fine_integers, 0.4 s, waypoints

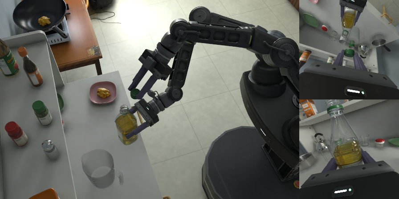R 717 -139 886, 94 28 -18, 28 -96 0, 72. L 654 -121 1140, 68 24 -69, -34 94 0, 35. Camera 801 536 2048, -16 -55 -82, -95 31 -1
71674,-13874,88589,-22543,-3273,-18871,7243,65375,-12098,114004,-4007,23093,1688,3522

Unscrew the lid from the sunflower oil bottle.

71667,-13919,89928,-22503,-3201,-18960,6695,65400,-12126,113951,-4002,23090,1714,0
